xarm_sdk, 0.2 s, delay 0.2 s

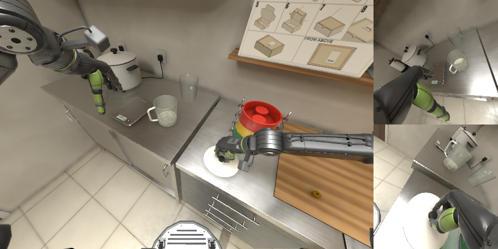R 394 -148 37, 0 0 -100, 69 73 0, 9, tips 15 29 124, 17 63 126, 6 44 70, -10 40 62, -21 40 56. L 433 231 317, 0 0 -100, -100 0 0, 96, tips 15 12 123, 21 -106 124, 4 -106 125, -13 -107 122, -28 -104 102. Base. Head 0 46. Camera 110 6 540, 69 0 -72, 0 -100 0
right.set_servo_cartesian([394.1, -148.5, 36.6, 180.0, 0.0, 136.5])
right.set_gripper_position(77)
right.move_thumb(15.0, 29.4, 124.4)
right.move_index(17.2, 62.7, 125.9)
right.move_middle(6.3, 43.6, 69.9)
right.move_ring(-9.8, 40.1, 62.0)
right.move_little(-20.6, 39.5, 56.1)
left.set_servo_cartesian([432.9, 231.1, 316.7, -180.0, 0.0, -89.9])
left.set_gripper_position(850)
left.move_thumb(15.0, 12.0, 123.1)
left.move_index(21.1, -105.7, 124.2)
left.move_middle(4.0, -106.2, 125.3)
left.move_ring(-12.5, -106.9, 121.5)
left.move_little(-28.1, -104.4, 102.2)
base.move(0.0, 0.0, 0.0)
head.move(0.0, 45.8)

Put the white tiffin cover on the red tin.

right.set_servo_cartesian([394.4, -148.3, 108.0, 180.0, 0.0, 136.5])
right.set_gripper_position(0)
right.move_thumb(17.1, 50.0, 117.8)
right.move_index(19.2, 42.9, 118.8)
right.move_middle(6.4, 43.7, 65.1)
right.move_ring(-9.8, 41.0, 57.2)
right.move_little(-21.0, 40.6, 52.6)
left.set_servo_cartesian([432.6, 231.3, 316.8, -179.9, 0.0, -89.9])
